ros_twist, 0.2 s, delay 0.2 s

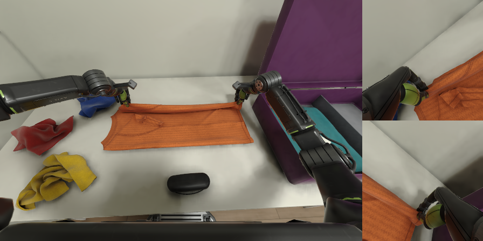R 616 -294 65, 0 -1 -100, 100 6 0, 0, tips 15 36 123, 21 48 125, 8 48 125, -13 47 122, -28 49 109. L 564 257 100, 0 -1 -100, -100 -6 0, 0, tips 15 -37 125, 21 -51 126, 7 -51 125, -12 -47 122, -27 -49 110. Base. Head 0 52. Camera 98 0 561, 62 0 -79, 0 -100 0

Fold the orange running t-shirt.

right_twist: {linear: {x: -0.054, y: -0.005, z: -0.049}, angular: {x: 0.00, y: 0.00, z: 0.00}}
right_gripper: {position: 0.000}
right_thumb: {thumb_x: 0.000, thumb_y: 0.000, thumb_z: 0.000}
right_index: {index_x: 0.000, index_y: 0.000, index_z: 0.000}
right_middle: {middle_x: 0.000, middle_y: 0.000, middle_z: 0.000}
right_ring: {ring_x: 0.000, ring_y: 0.000, ring_z: 0.000}
right_little: {little_x: 0.000, little_y: 0.000, little_z: 0.000}
left_twist: {linear: {x: -0.095, y: -0.003, z: -0.086}, angular: {x: 0.00, y: 0.00, z: 0.00}}
left_gripper: {position: 0.000}
left_thumb: {thumb_x: 0.000, thumb_y: 0.000, thumb_z: 0.000}
left_index: {index_x: 0.000, index_y: 0.000, index_z: 0.000}
left_middle: {middle_x: 0.000, middle_y: 0.000, middle_z: 0.000}
left_ring: {ring_x: 0.000, ring_y: 0.000, ring_z: 0.000}
left_little: {little_x: 0.000, little_y: 0.000, little_z: 0.000}
cmd_vel: {linear: {x: 0.000, y: 0.000}, angular: {z: 0.00}}
head: {pan: 0.00, tilt: 0.00}
